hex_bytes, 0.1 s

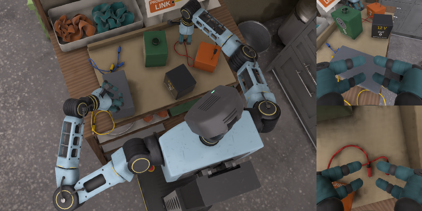R 216 1358 826, 0 100 0, 3 0 100, 23, tips 19 -20 109, 19 19 109, -19 19 109, -19 -19 109. L -77 1211 464, 62 61 49, 62 0 -79, 12, tips 19 14 109, 19 -14 109, -19 -14 109, -19 13 109. Base. Camera 2285, 6 94 33, 100 -7 0

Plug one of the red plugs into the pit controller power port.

8007FB88A800800800CA3800800800800800800800800800800800800800800800800800800E45800800800800800800800800800800800800800800800
